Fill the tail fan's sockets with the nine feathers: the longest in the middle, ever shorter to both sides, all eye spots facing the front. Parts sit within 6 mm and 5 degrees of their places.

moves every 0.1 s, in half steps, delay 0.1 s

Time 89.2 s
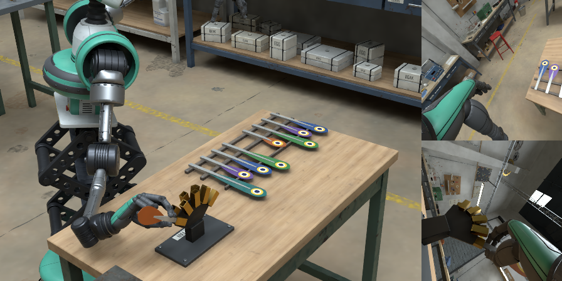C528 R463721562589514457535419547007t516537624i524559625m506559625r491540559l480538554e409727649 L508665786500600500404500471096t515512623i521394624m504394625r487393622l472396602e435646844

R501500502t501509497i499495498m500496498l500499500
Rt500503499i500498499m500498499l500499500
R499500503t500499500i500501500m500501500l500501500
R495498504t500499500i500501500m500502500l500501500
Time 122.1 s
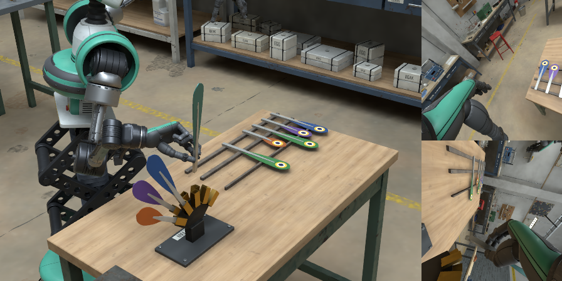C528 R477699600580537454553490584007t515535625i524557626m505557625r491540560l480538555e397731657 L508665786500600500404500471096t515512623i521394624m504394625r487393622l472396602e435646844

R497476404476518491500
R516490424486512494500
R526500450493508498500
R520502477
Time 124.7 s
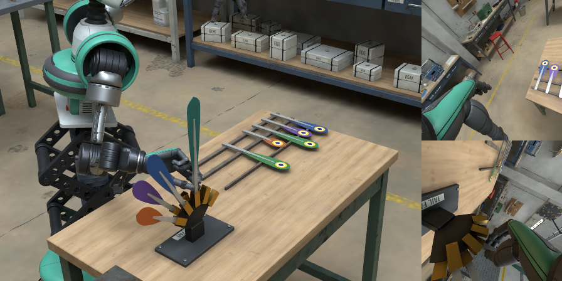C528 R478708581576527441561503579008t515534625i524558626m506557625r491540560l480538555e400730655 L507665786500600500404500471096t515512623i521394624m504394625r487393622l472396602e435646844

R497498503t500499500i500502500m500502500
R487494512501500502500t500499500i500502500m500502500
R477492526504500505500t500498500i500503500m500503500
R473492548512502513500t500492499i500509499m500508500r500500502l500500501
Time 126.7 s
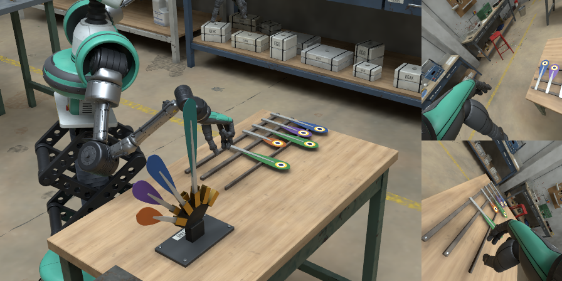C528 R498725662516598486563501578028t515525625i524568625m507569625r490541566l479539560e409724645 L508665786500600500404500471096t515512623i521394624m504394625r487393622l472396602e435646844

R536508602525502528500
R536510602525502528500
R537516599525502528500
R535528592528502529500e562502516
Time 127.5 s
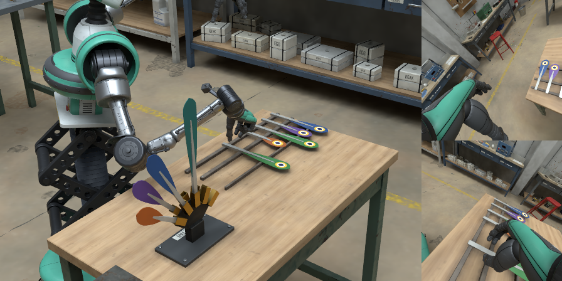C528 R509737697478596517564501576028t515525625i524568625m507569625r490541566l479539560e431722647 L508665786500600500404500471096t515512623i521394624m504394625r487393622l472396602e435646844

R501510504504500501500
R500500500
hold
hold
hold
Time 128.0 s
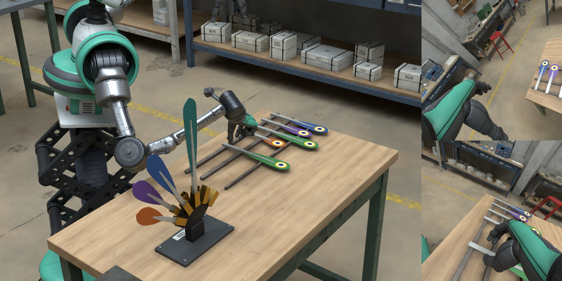C528 R509738697478596519564500576028t515525625i524568625m507569625r490541566l479539560e431723647 L508665786500600500404500471096t515512623i521394624m504394625r487393622l472396602e435646844

R500514500t500506500i500495500m500495500
R500530500
R500540500t500506500i500495500m500495500
R500536500t500506500i500495500m500495500
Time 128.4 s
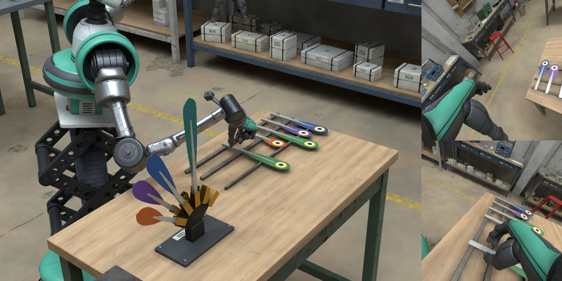C528 R509743697478596519564500576018t515531625i524564625m507564625r490541566l479539560e430724648 L508665786500600500404500471096t515512623i521394624m504394625r487393622l472396602e435646844

R500526500t500505500i500495500m500495500
R499514498t500505500i500495500m500495500
Rt500506500i500494500m500495500
Rt500504498i500498499m500498499
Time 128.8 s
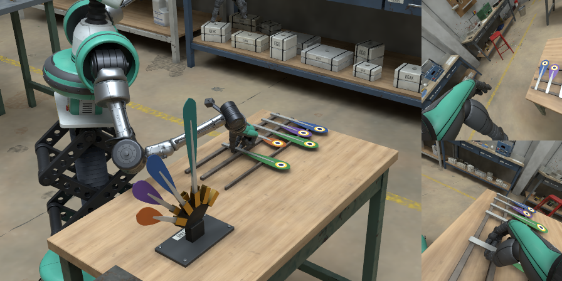C528 R509747697478596519564500576009t515535625i524559626m507559626r490541566l479539560e428725649 L507665786500600500404500471096t515512623i521394624m504394625r487393622l472396602e435646844

Rt501512496i499495498m499495497r500500498l500501498
Rt502519492i498492496m499492495r500500497l501500497
Rt502520492i498491496m499491495l501500497
Ri498490497m499491496r500500497l501500497
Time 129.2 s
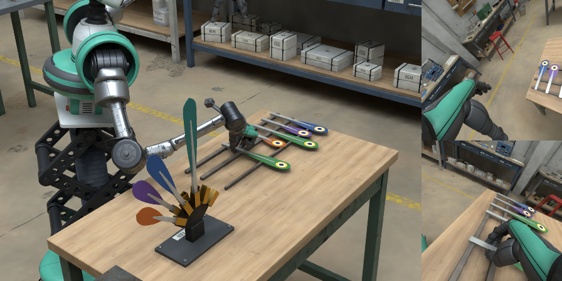C528 R509747697478596519564500576007t515537624i524559625m506559625r490540563l479539557e428725649 L508665786500600500404500471096t515512623i521394624m504394625r487393622l472396602e435646844

Ri498490497r500500497
Rl500500498
Rm500490496r500500498l501499499
Rt502518493
hold
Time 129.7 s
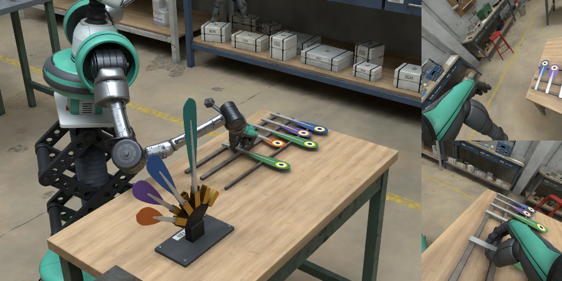C528 R509747697478596519564500576007t515537624i524559626m507559625r491540560l480538554e428725649 L508665786500600500404500471096t515512623i521394624m504394625r487393622l472396602e435646844

hold
Ri498490496
hold
hold
hold
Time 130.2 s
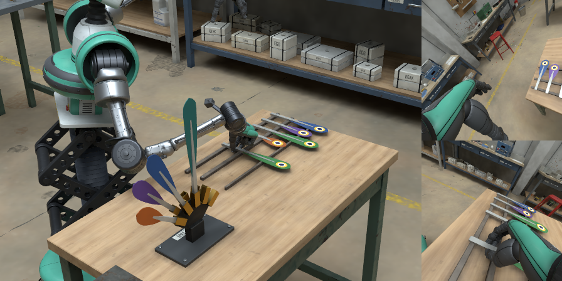C528 R509747697478596519564500576007t515537624i524558625m507559625r491540560l480538554e428725649 L508665786500600500404500471096t515512623i521394624m504394625r487393622l472396602e435646844

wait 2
R500488500508500498500
R499478498517500493500
R497470497526502488500
R497468497531502484500
R496468495532502482500
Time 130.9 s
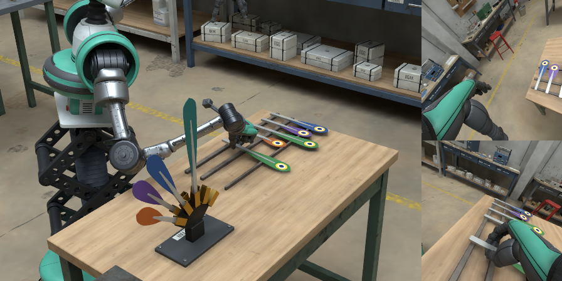C528 R509742697484593532565486575007t515537624i524558625m507559626r491540560l480538554e424728651 L508665786500600500404500471096t515512623i521394624m504394625r487393622l472396602e435646844

R496470495532502482500
R494472495531502480500
R497472497531502478500
R497470497528502476500
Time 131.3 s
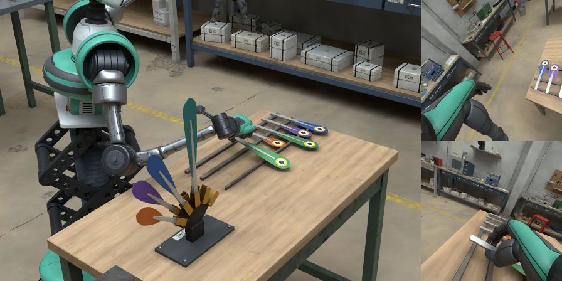C528 R509736697498585552562460568007t515537624i524558625m507558625r491540560l480538554e418733657 L508665786500600500404500471096t515512623i521394624m504394625r487393622l472396602e435646844

R497468497528502475500
R494462495522502470500
R492458494515500468500
R488454489502500466500
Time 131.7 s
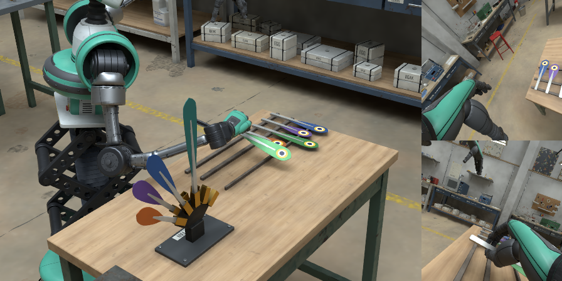C528 R509728696514573567553437558007t516537624i524558625m507558625r491540560l480538554e415737664 L508665786500600500404500471096t515512623i521394624m504394625r487393622l472396602e435646844

R484454482492502467500
R476460470482504468500
R468468460478504471500
R465474450475506472500
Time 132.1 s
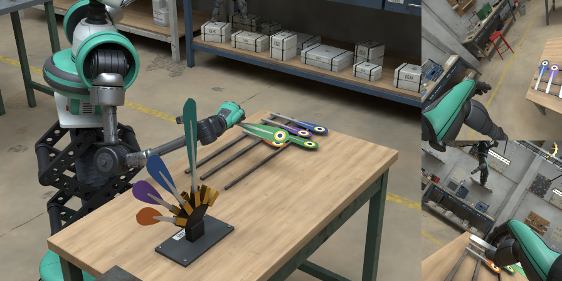C528 R505720691532573560538431562007t516537624i524558625m507558625r491540560l480538554e410737664 L508665786500600500404500471096t515512623i521394624m504394625r487393622l472396602e435646844

R463478442475510474500
R461480437475512474500
R460482433473512475500
R461484428474512477500
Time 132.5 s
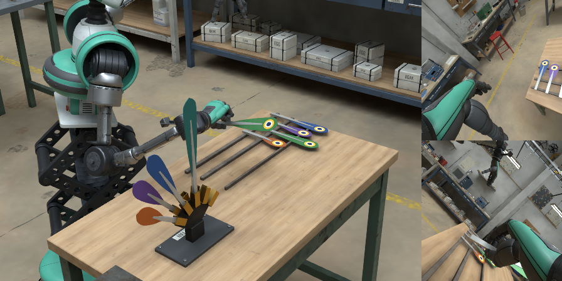C528 R498715678551574544531437571007t516537624i524559625m507558625r491540560l480538554e403736664 L508665786500600500404500471096t515512623i521394624m504394625r487393622l472396602e435646844

R462484426474514479500
R464484425474516479500
R465482423474518479500
R469482422477520480500
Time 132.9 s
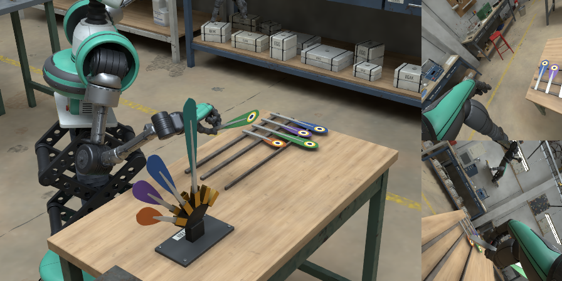C528 R491712662566571524529446579007t516537624i524559625m507558625r491540560l480538554e397736665 L508665786500600500404500471096t515512623i521394624m504394625r487393622l472396602e435646844

R469482420477520480500
R469482420475522481500
R468480418475522481500
R465480416475524481500
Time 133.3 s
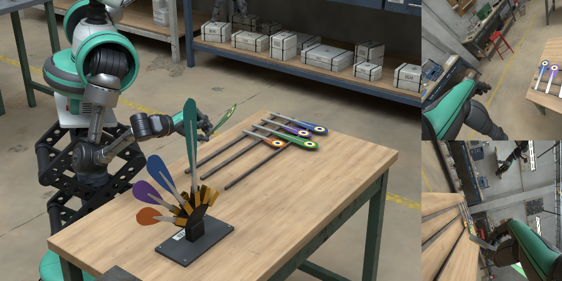C528 R485708644578563501535455583007t516537624i524559625m507558625r491540560l480538554e394736667 L508665786500600500404500471096t515512623i521394624m504394625r487393622l472396602e435646844

R463478415478524482500
R460478412478524482500
R457478411478524482500
R451478411478522482500
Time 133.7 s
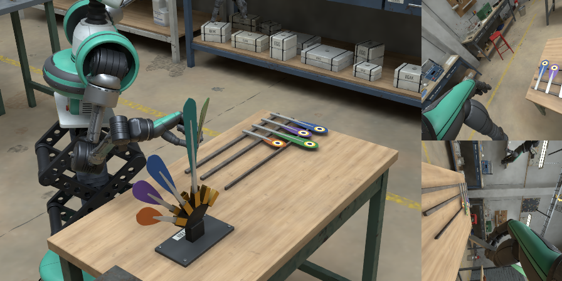C528 R477703625584550478543464583007t516537624i524559625m507558625r491540560l480538554e393736667 L508665786500600500404500471096t515512623i521394624m504394625r487393622l472396602e435646844

R447478412478522484500
R447478410481520485500
R449480409483520486500
R458482406483518486500
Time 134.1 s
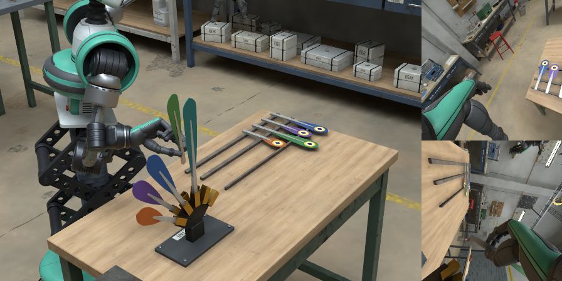C528 R467698605584536460551470580007t516537624i524559625m507558625r491540560l480538554e393734665 L507665786500600500404500471096t515512623i521394624m504394625r487393622l472396602e435646844

R470484403484518488500
R496490401486514490500
R522498403489512493500
R536502426494508495500
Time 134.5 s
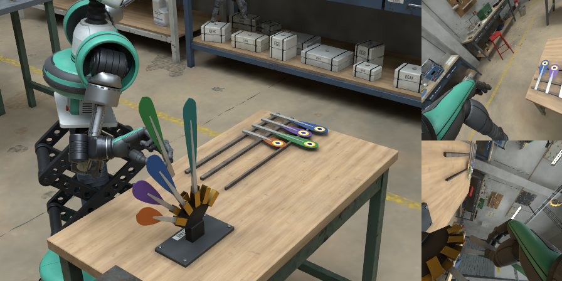C528 R462695585582524447558473577007t516537624i524559625m507558625r491540560l480538554e398731656 L507665786500600500404500471096t515512623i521394624m504394625r487393622l472396602e435646844

R536504453497504499500
R523502480
hold
R503500501
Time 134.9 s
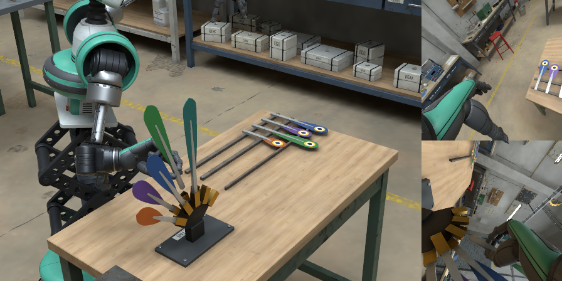C528 R468696576581522445559474576007t516537624i524559625m507558625r491540560l480538554e400728652 L508665786500600500404500471096t515512623i521394624m504394625r487393622l472396602e435646844

hold
hold
R502508499497498509500
R504514501495496518500
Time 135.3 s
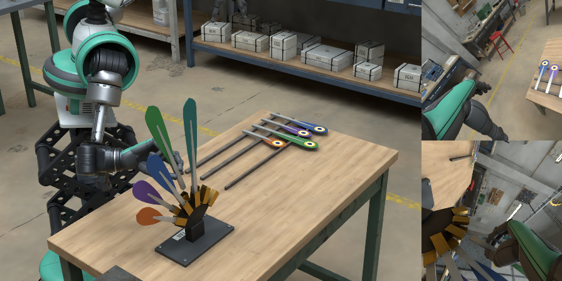C528 R468696576580522445559474576007t516537624i524559625m507558625r491540560l480538554e400728652 L508665786500600500404500471096t515512623i521394624m504394625r487393622l472396602e435646844

R504516501497498516500
R503514501500500506500
R503516503
R504518505
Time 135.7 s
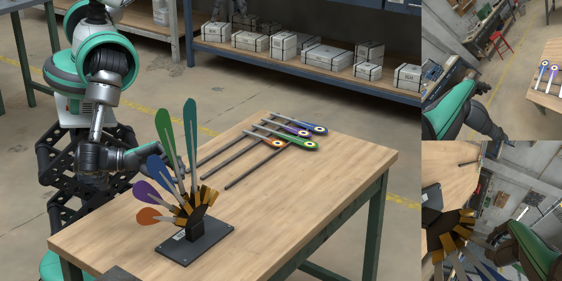C528 R469700576579528445560481577007t516537624i524559625m507558625r491540560l480538554e399728651 L507665786500600500404500471096t515512623i521394624m504394625r487393622l472396602e435646844

R504522505
R504526505
R504528505
R504526505
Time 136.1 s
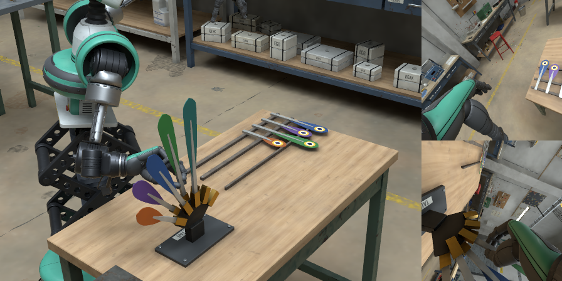C528 R470705577579528445560481577007t516537624i524559625m507558625r491540560l480538554e399730654 L508665786500600500404500471096t515512623i521394624m504394625r487393622l472396602e435646844

R504522505
R503518503
hold
hold
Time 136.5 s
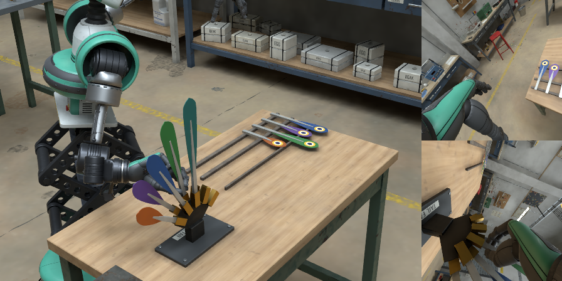C528 R471709578579528445560481577007t516536624i524558625m507558625r491540560l480538554e399731656 L507665786500600500404500471096t515512623i521394624m504394625r487393622l472396602e435646844

hold
R502502499t501510497i499495498m500495498l499500500
Rt499500500i500499500m500499500l500500501
R500502500t500499500i500501500m500501500l501500500
R497500503t500499500i500502500m500502500l501500500
R487496511501500502500t500499500i500503500m500503500
R479492526504498505500t501498500i500503500m500503500
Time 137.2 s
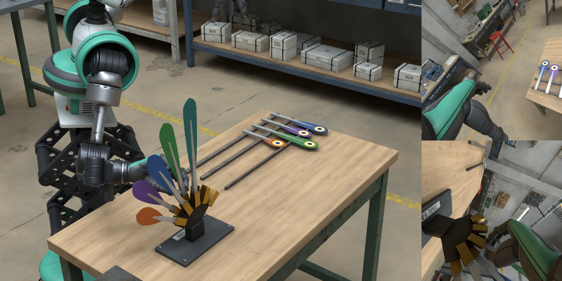C528 R470710578579528445560481577011t516534625i524560625m507560625r491540560l480538554e399731656 L508665786500600500404500471096t515512623i521394624m504394625r487393622l472396602e435646844

R482492556509498514500t500491500i500508500m500508500r500500502l500500501
R497496583515498522500t500492500i500506500r500500504l500500502
R519504595519498526500l500501504
R541510596519496526500t499498500r499500503
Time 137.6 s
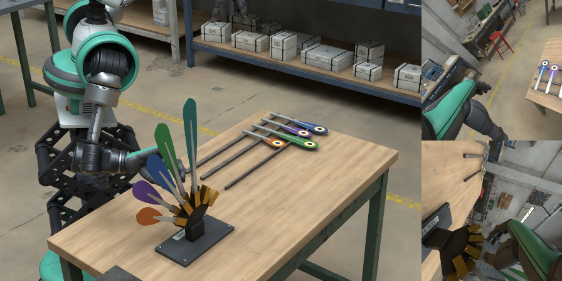C528 R468709591575541449562482577026t516526625i524567625m507567625r491540563l479538556e393733662 L507665786500600500404500471096t515512623i521394624m504394625r487393622l472396602e435646844

R553514595516496524500l500501503
R556516591515498522500r500500502
R557516589512498519500l500500501
R558516591512498519500r500500501
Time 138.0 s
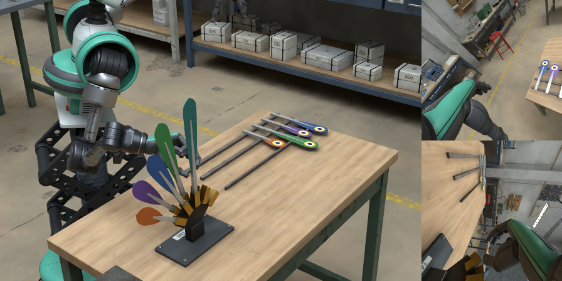C528 R478713611568559455564484576028t515525625i524568625m507568625r490540565l479539559e391734665 L508665786500600500404500471096t515512623i521394624m504394625r487393622l472396602e435646844

R558516591514498519500
R558516591514498519500
R558516591514496519500
R558514591512496517500
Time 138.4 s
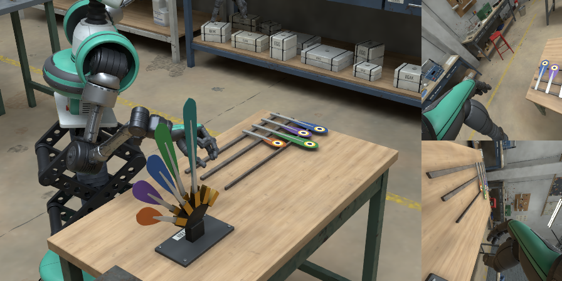C528 R490717630559571462565486575028t515525625i524568625m507568625r490540566l479539560e393733662 L508665786500600500404500471096t515512623i521394624m504394625r487393622l472396602e435646844

R558514591512498517500
R558514591514498519500
R556512591514498519500
R556512591514498519500
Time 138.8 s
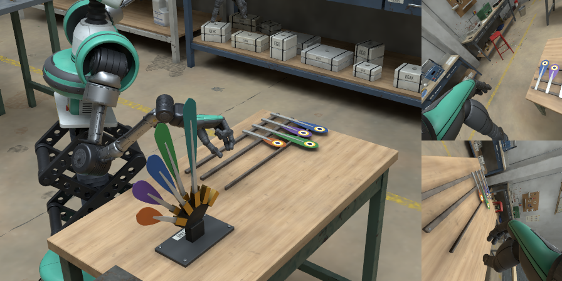C528 R502720649549582470565488575028t515525625i524568625m507568625r490540566l479539560e402732656 L507665786500600500404500471096t515512623i521394624m504394625r487393622l472396602e435646844

R554512592512498517500e567494481
R554510592512498517500
R554508592514498517500
R554508592514498519500
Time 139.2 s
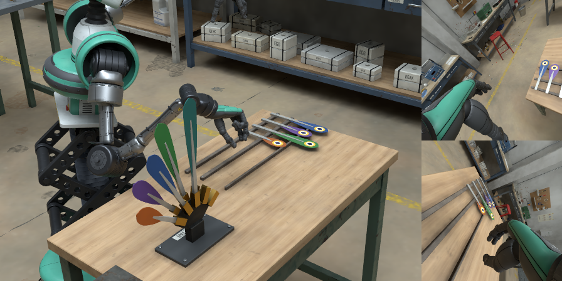C528 R513723669538590478566491575028t515525625i524568625m507568625r490540566l479539560e417730652 L508665786500600500404500471096t515512623i521394624m504394625r487393622l472396602e435646844

R555508594514498519500
R555506594514498519500
R553506595514498517500e587488523
R553504595514498517500e587492536
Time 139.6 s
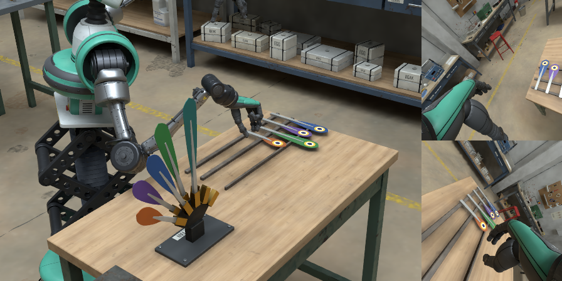C528 R523725689525596486566493575028t515525625i524568625m507568625r490540566l479539560e435726653 L508665786500600500404500471096t515512623i521394624m504394625r487393622l472396602e435646844

R553504597516498518500
R553502597516498518500
R551502597516498518500
R551502597514498519500
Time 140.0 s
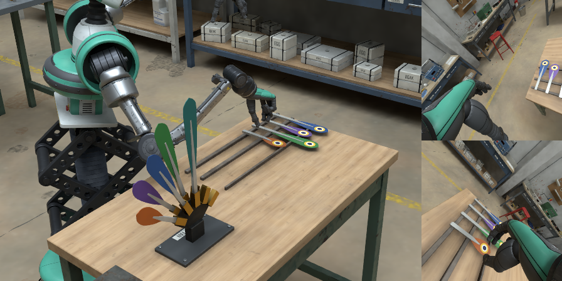C528 R534726709512599496566496575028t515525625i524568625m507568625r490540566l479539560e452723663 L508665786500600500404500471096t515512623i521394624m504394625r487393622l472396602e435646844

R552504599514498519500
R554506598516498518500
R553510597516498518500
R551514597516498518500
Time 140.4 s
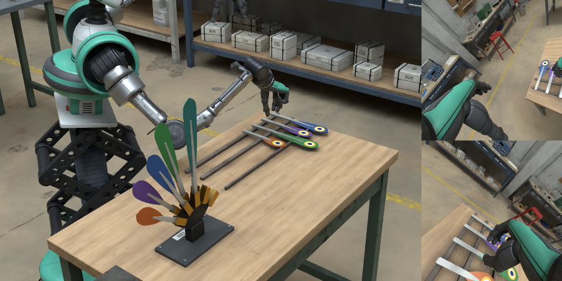C528 R544728729497600505566498575028t515525625i524568625m507568625r490540566l479539560e466719678 L508665786500600500404500471096t515512623i521394624m504394625r487393622l472396602e435646844

R551526595517498520500
R546536588517498522500
R532542561516498518500
R517540534512498511500
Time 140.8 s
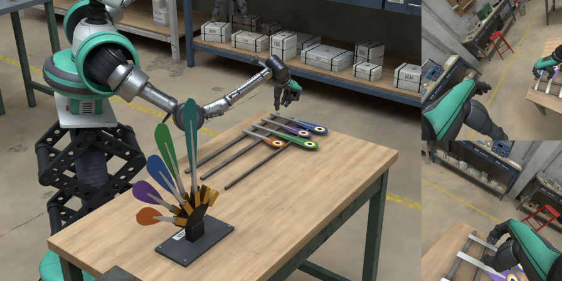C528 R553733748481597515565501576028t515525625i524568625m507568625r490540566l479539560e474711693 L508665786500600500404500471096t515512623i521394624m504394625r487393622l472396602e435646844

R506526513508500504500
R501508504
R499500503502500499500
hold
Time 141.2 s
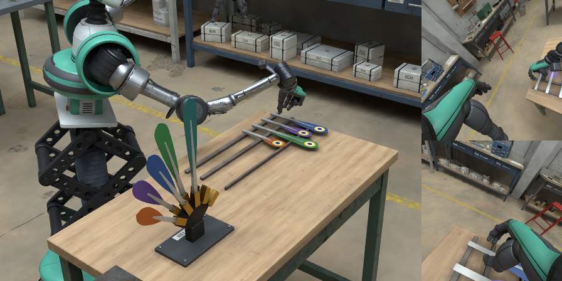C528 R554738751478596519565500576028t515525625i524568625m507568625r490540566l479539560e474711695 L508665786500600500404500471096t515512623i521394624m504394625r487393622l472396602e435646844

hold
R500516500t500504500i500497500m499497500
R500530500t500506500i500495500m499494500
R498538501t500506500i500495500
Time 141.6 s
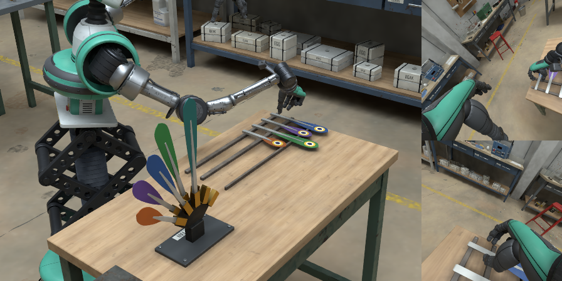C528 R554740751478596519564500577024t515527625i524566625m506566626r490540566l479539560e474712695 L508665786500600500404500471096t515512623i521394624m504394625r487393622l472396602e435646844

R498534501t500506500i500495500m500494500
R498526501t500505500i500495500m500495500
R499514498t500505500i500495500m500495500
Rt500506500i500494500m500494500
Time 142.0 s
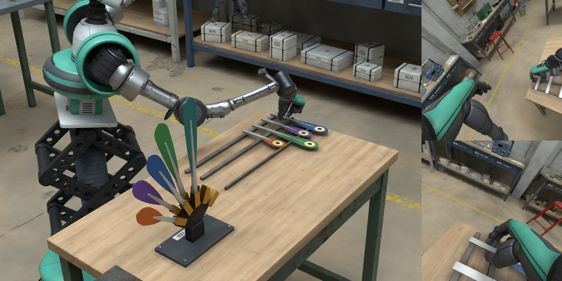C528 R554746751478596519564500577011t515534625i524560626m506559626r490540566l479539560e473713695 L508665786500600500404500471096t515512623i521394624m504394625r487393622l472396602e435646844

Rt500501500i500496500m500499500
Rt501509497i499497498m500496497r500500499l500500499
R500502500t501516494i498494497m500493496r500500497l500500497
Rt502522491i498492496m499490495l501500497
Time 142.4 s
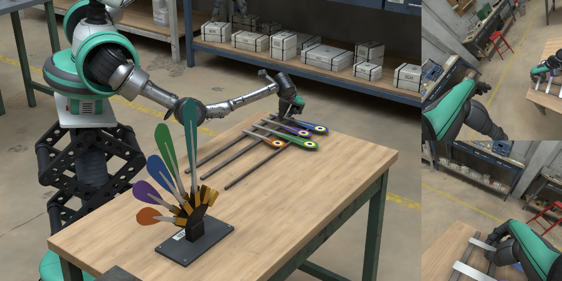C528 R554747751478596519564500577008t515535625i524558626m506558626r490540565l479539559e473713695 L508665786500600500404500471096t515512623i521394624m504394625r487393622l472396602e435646844

Rt502520492r500500497
Ri499490497r500500497l501501498
Rl500500498
Ri498489496r500500498l501499498
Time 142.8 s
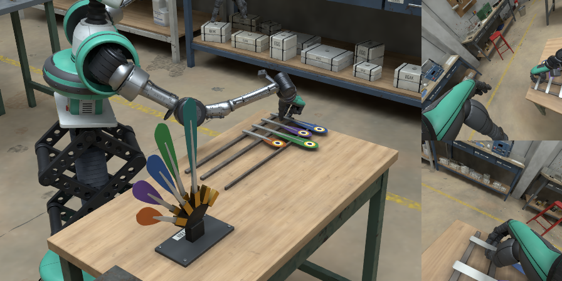C528 R554747751478596519564500577007t515536624i524558626m506558625r490540561l479540556e473713695 L507665786500600500404500471096t515512623i521394624m504394625r487393622l472396602e435646844

hold
hold
Rt502519493
hold
hold
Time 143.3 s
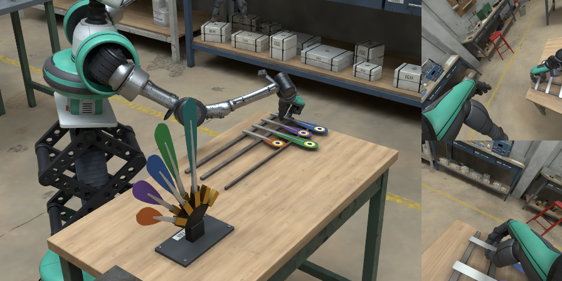C528 R554747751478596519564500577007t515536624i524558625m506558625r490540560l480539554e473713695 L508665786500600500404500471096t515512623i521394624m504394625r487393622l472396602e435646844

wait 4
R499482498508500498500
R499464496515500493500
R497452497523500487500
R495448497530500482500
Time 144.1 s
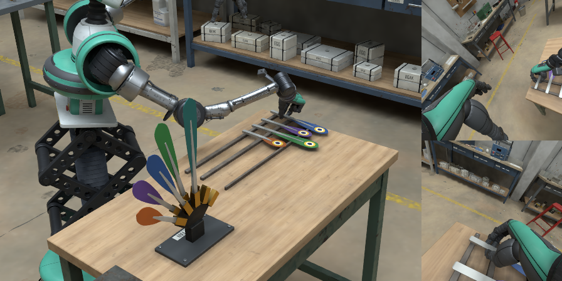C528 R554742751481595525564492576007t515536624i524557625m505558625r490540560l480539554e471715693 L508665786500600500404500471096t515512623i521394624m504394625r487393622l472396602e435646844

R495444497531500478500
R496440495526500475500
R493436490516500470500
R486432483504500467500
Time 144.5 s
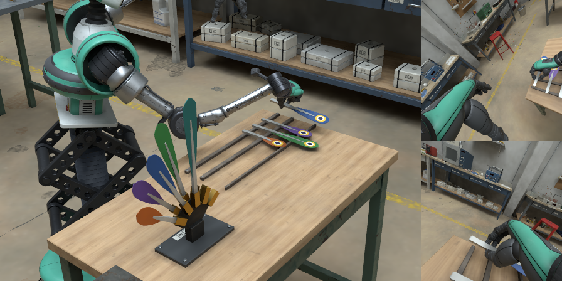C528 R554730751496590544561467572007t515536624i524557625m505558625r490540560l480539554e465721690 L508665786500600500404500471096t515512623i521394624m504394625r487393622l472396602e435646844

R479438467492502467500
R471448448482502470500e475516462
R463460430476502472500e470516451
R460468418475502474500
